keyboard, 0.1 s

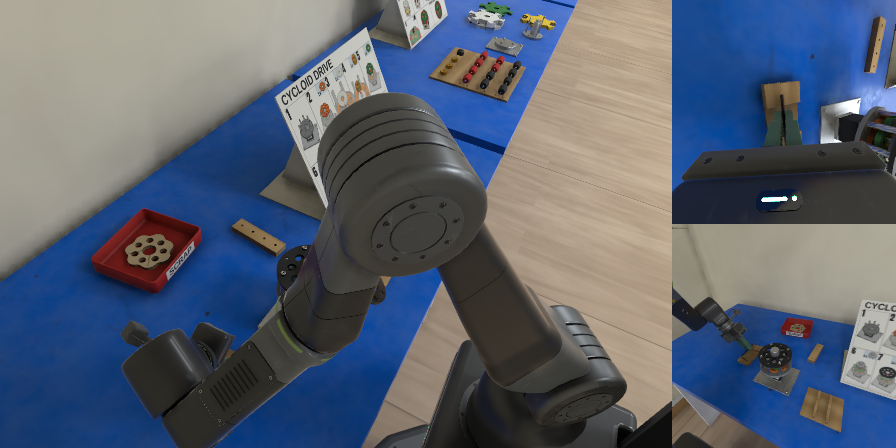R -126 701 395, 9 84 53, 37 -52 77, 4. Base. Camera 736, 6 69 72, 100 -9 0

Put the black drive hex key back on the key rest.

> f2 k2 j1 z2
